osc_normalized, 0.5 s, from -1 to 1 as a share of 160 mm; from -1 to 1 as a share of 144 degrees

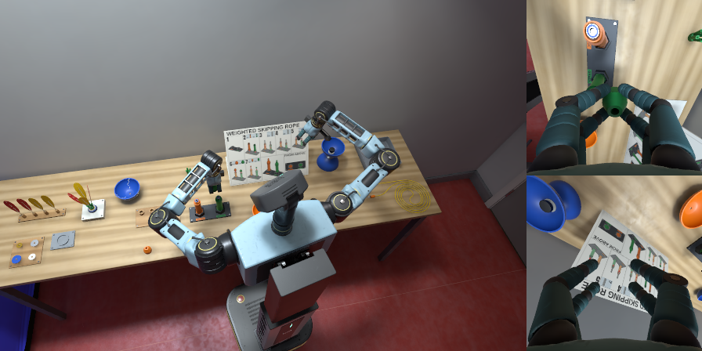R 492 -346 322, 24 10 -97, -39 92 0, 42, tips 19 -29 131, 19 29 131, -19 29 131, -19 -29 131. L 483 110 174, 4 2 -100, 99 -13 4, 9, tips 19 13 130, 19 -12 130, -19 -12 130, -19 13 131. Base. Camera -336 275 1541, 49 -25 -84, -39 -92 4

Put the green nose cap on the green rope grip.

[0.000, 0.000, 0.000, 0.000, 0.000, 0.000, 0.25, 0.000, 0.000, 0.000, 0.000, 0.000, 0.000, 0.000, 0.000, 0.000, 0.000, 0.000, 0.000, -0.100, -0.021, -0.112, -0.008, 0.004, 0.030, 1.00, 0.004, -0.011, -0.002, 0.000, 0.016, -0.006, 0.000, 0.027, -0.008, 0.000, -0.021, -0.008, 0.000, 0.000, 0.000]
